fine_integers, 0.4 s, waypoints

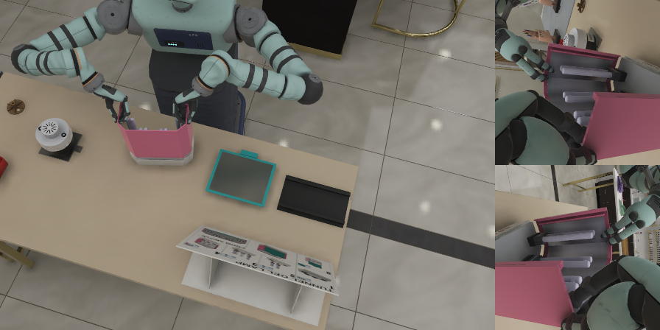R 490 -144 222, 53 4 -85, -7 100 1, 0, tips 9 33 104, 19 42 105, 1 45 104. L 479 56 223, 52 3 -85, -5 100 0, 0, tips 13 -34 104, 21 -43 106, 5 -44 104. Base. Camera 1195 270 1406, -44 -1 -90, -8 100 2
49046,-14368,22183,-849,25826,349,0,889,3315,10432,1930,4233,10493,145,4521,10422,47903,5589,22336,-701,25901,208,0,1280,-3351,10407,2060,-4279,10562,505,-4397,10408,0,0,0

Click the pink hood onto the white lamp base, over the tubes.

49094,-14402,21259,-827,25854,299,0,2131,6748,8416,1483,2318,9390,386,3320,9839,47858,5664,21290,-794,25900,249,0,2034,-6456,8603,1424,-2458,9601,368,-3109,9585,0,-1,3
